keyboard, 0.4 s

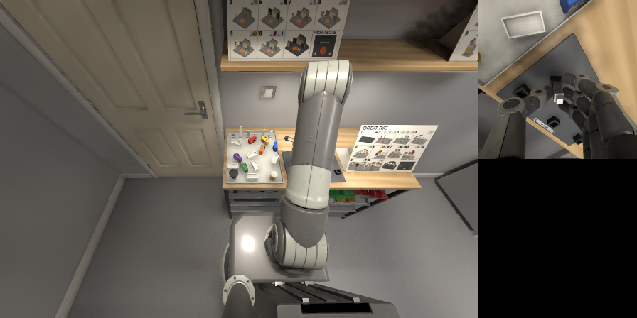R 357 820 547, 11 99 7, 61 -12 79, 14, tips 0 -19 175, 30 16 177, 0 18 178, -30 14 177. Base. Camera 896, 0 84 55, 100 0 0

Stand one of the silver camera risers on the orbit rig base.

> f2 x14
